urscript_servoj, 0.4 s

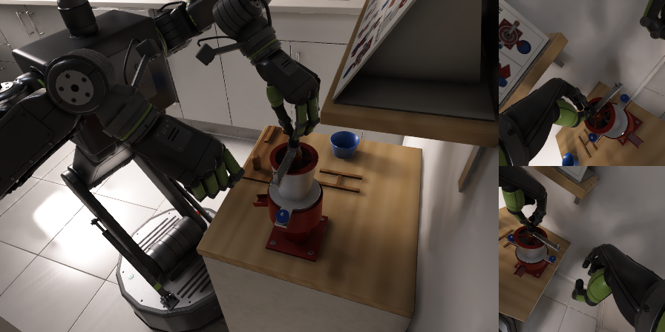R joints 94 43 -64 99 -99 84 -138, 519 -137 322, -5 17 -99, 96 29 0, 14, tips 18 26 107, 17 68 108, 6 43 74, -10 40 66, -21 39 60. L joints 118 26 -98 95 77 -77 69, 543 55 306, 6 3 -100, -100 6 -6, 4, tips 15 -38 125, 24 -56 125, 6 -56 125, -10 -40 66, -21 -39 60. Torso joints 336. Base. Camera 817 -362 686, -51 53 -68, 78 61 -10
servoj([1.6448, 0.7491, -1.1085, 1.7285, -1.7319, 1.4703, -2.4118]) # right
rq_move(217) # right
set_thumb([0.018, 0.026, 0.107]) # right
set_index([0.017, 0.068, 0.108]) # right
set_middle([0.006, 0.043, 0.074]) # right
set_ring([-0.010, 0.040, 0.066]) # right
set_little([-0.021, 0.039, 0.060]) # right
servoj([2.0511, 0.4451, -1.7119, 1.6662, 1.3424, -1.3413, 1.1973]) # left
rq_move(245) # left
set_thumb([0.015, -0.038, 0.125]) # left
set_index([0.024, -0.056, 0.125]) # left
set_middle([0.006, -0.056, 0.125]) # left
set_ring([-0.010, -0.040, 0.066]) # left
set_little([-0.021, -0.039, 0.060]) # left
set_torso([0.336])
set_base([0.000, 0.000, 0.0000])

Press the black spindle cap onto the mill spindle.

servoj([1.6442, 0.7451, -1.1099, 1.7197, -1.7323, 1.4692, -2.4167]) # right
rq_move(216) # right
set_index([0.017, 0.069, 0.108]) # right
set_middle([0.006, 0.044, 0.073]) # right
set_little([-0.021, 0.039, 0.059]) # right
servoj([2.0199, 0.4454, -1.7297, 1.6788, 1.3206, -1.3279, 1.2125]) # left
rq_move(244) # left
set_thumb([0.015, -0.037, 0.125]) # left
set_little([-0.021, -0.040, 0.060]) # left
set_base([0.000, 0.000, -0.0005])
